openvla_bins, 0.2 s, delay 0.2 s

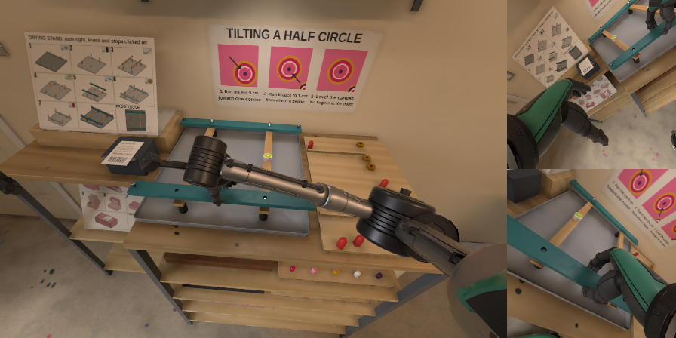R -82 61 520, -3 73 68, 8 -68 73, 34, tips 15 23 124, 23 72 125, 7 72 125, -10 42 56, -22 42 51. L -411 72 309, -1 73 68, -11 67 -73, 96, tips 15 12 123, 21 -106 124, 4 -106 125, -13 -107 122, -28 -104 102. Base. Head -15 38. Camera 490, 2 -73 -68

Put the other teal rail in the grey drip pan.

128 130 130 128 128 128 50 128 128 128 128 128 128 128 128 128 128 128 128 128 128 128 128 128 128 128 128 128 255 128 128 128 128 128 128 128 128 128 128 128 128 128 128 128 128 128 128 128 128
